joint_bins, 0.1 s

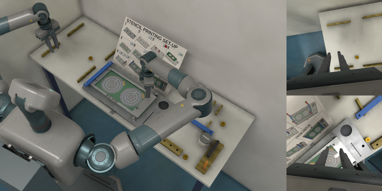R joints 102 36 -105 107 -83 78 -53, 585 -162 91, 0 2 -100, -85 -52 -1, 44. L joints 99 65 -91 103 -84 96 -62, 566 430 159, 0 0 -100, 98 -19 0, 29. Torso joints 681. Base. Camera -203 -545 1339, 50 26 -83, 46 -89 0

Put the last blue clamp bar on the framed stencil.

129 139 127 130 126 129 132 88 128 128 128 128 128 128 128 58 128 128 128 128
